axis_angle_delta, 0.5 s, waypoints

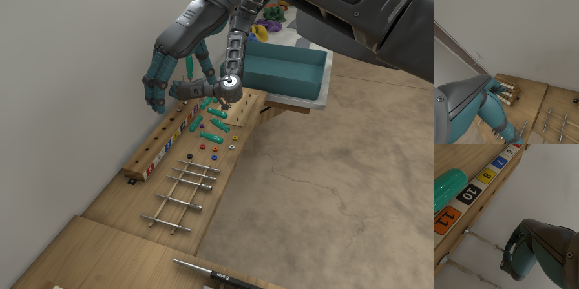R 284 -467 144, 2 -99 -13, 100 2 0, 0, tips 17 37 106, 19 53 108, 7 45 63, -10 43 55. L 514 -7 422, 0 0 -100, -100 0 0, 96, tips 15 12 123, 21 -106 124, 4 -106 125, -13 -107 122. Base. Camera 733 369 667, -46 -60 -65, -79 61 0

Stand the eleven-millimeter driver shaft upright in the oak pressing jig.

right position: 0.1 0.0 -0.2; gripper: 0.1; thumb: -0.1 -0.2 0.0; index: 0.0 0.2 0.0; middle: 0.0 -0.1 0.0; ring: 0.0 0.0 0.0
left position: 0.0 0.0 0.0
base: 0.0 0.0 0.0
